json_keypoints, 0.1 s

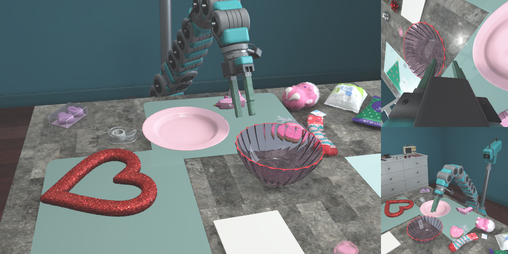R 625 -392 882, 41 -29 -86, -84 24 -48, 40. Camera 1049 -1267 1393, -49 72 -50, 82 57 1
{"arm": {"points": [575.3, -357.3, 985.9, 649.9, -399.3, 896.6, 599.5, -384.7, 867.7]}}

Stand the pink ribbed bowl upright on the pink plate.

{"arm": {"points": [589.0, -363.0, 967.1, 660.9, -403.1, 874.7, 609.6, -387.8, 847.6]}}
